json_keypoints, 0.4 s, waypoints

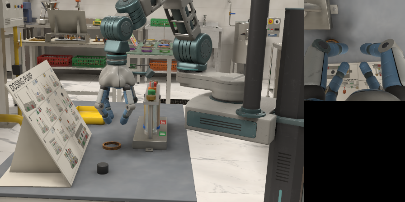R 273 396 128, 0 0 -100, 28 96 -1, 42, tips 0 -31 158, 30 0 157, 0 30 157, -30 0 157. Base. Camera -407 1343 463, 49 -84 -24, -86 -51 3
{"arm": {"points": [273.7, 396.5, 247.9, 264.6, 366.1, 128.1, 282.0, 425.8, 127.8], "thumb": [0.0, -30.8, 157.5], "index": [30.2, 0.0, 157.2], "middle": [0.0, 30.3, 157.3], "ring": [-30.2, 0.0, 157.3]}, "base": [0.0, 0.0, 0.000]}

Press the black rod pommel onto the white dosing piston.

{"arm": {"points": [234.3, 510.6, 197.1, 225.7, 481.3, 77.1, 242.5, 540.7, 77.2], "thumb": [0.0, -30.7, 157.0], "index": [30.6, 0.0, 157.1], "middle": [0.0, 30.6, 156.7], "ring": [-30.4, 0.0, 157.1]}}
